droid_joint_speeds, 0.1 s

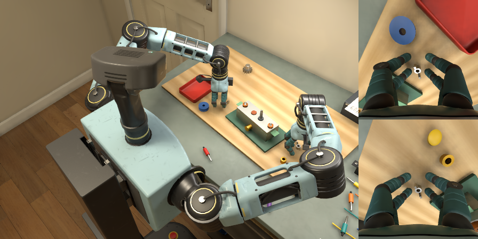R joints 105 33 -118 82 -75 72 94, 543 -182 33, 0 0 -100, -64 77 0, 27, tips 19 -21 131, 19 22 131, -19 22 131, -19 -21 131. L joints 107 37 -118 93 -77 72 90, 509 177 34, 0 0 -100, 76 65 0, 27, tips 19 21 131, 19 -22 131, -19 -22 131, -19 22 131. Torso joints 661. Base. Camera -168 -531 1033, 37 56 -75, 77 -63 -9

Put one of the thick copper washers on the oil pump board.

[0.26, -0.05, 0.00, 0.08, 0.18, 0.16, 0.34, 0.76, 0.000, 0.000, 0.000, 0.000, 0.000, 0.000, 0.000, 0.000, 0.000, 0.000, 0.000, 0.000, 0.19, -0.06, 0.11, -0.01, 0.17, 0.22, 0.29, 0.76, 0.000, 0.000, 0.000, 0.000, 0.000, 0.000, 0.000, 0.000, 0.000, 0.000, 0.000, 0.000, -0.005, 0.000, 0.000, 0.00]
